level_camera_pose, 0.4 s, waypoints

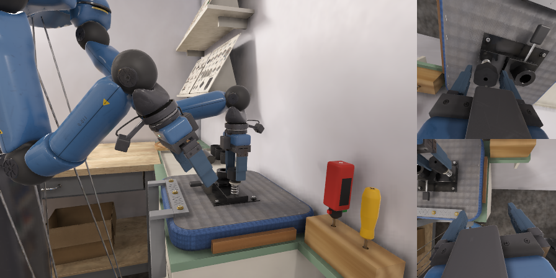R -22 149 467, 47 85 24, 46 0 -89, 94. L 84 224 687, 0 100 0, -32 0 95, 64. Base. Camera 368, 0 17 98, 100 -1 0
R495537367547585524546500411094 L521556422500600500468500595064 B500500500

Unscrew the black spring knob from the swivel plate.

L521556422500600500468500595024
